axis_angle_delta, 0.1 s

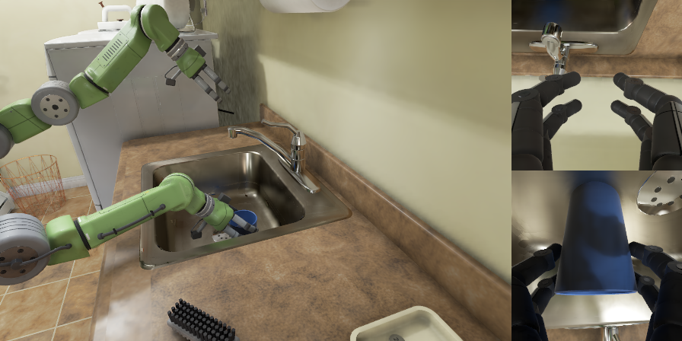R 750 39 835, 65 17 -74, -25 97 0, 70, tips 19 -44 147, 18 41 147, -18 41 147, -18 -44 146. L 762 250 1178, 64 -1 -77, 1 100 0, 36, tips 18 26 147, 18 -26 147, -18 -26 146, -18 26 147. Camera 589 -618 1386, 27 84 -48, 95 -32 -3

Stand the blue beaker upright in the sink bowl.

right position: 0.0 0.0 0.0; gripper: 7.1; thumb: 0.0 -0.1 0.0; index: 0.0 0.1 0.0; middle: 0.0 0.1 0.0; ring: 0.0 0.0 0.0
left position: 0.0 0.0 0.0; gripper: 3.6; thumb: 0.0 0.0 0.0; index: 0.0 0.0 0.0; middle: 0.0 0.0 0.0; ring: 0.0 0.1 0.0
